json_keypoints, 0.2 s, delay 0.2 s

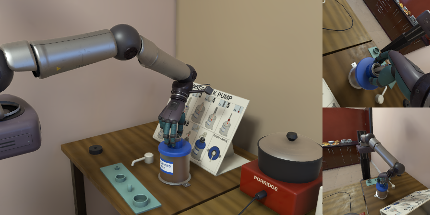R 617 4 149, 0 0 -100, -90 -44 0, 47, tips 15 15 124, 24 77 126, 5 77 125, -10 41 57, -22 41 52. Base. Camera -54 -857 644, 55 77 -33, 81 -58 0
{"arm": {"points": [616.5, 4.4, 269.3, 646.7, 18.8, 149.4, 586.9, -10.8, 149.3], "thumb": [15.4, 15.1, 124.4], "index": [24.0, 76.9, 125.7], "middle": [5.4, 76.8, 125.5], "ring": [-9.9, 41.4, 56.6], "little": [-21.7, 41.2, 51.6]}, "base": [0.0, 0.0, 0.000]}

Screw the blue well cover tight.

{"arm": {"points": [618.6, 3.7, 269.5, 654.2, 5.5, 149.3, 581.9, 1.4, 149.6], "thumb": [15.3, 10.6, 124.4], "index": [24.0, 80.4, 125.8], "middle": [5.5, 80.3, 125.5], "ring": [-10.1, 40.8, 57.2], "little": [-21.7, 41.1, 52.6]}, "base": [-0.1, 0.0, 0.000]}
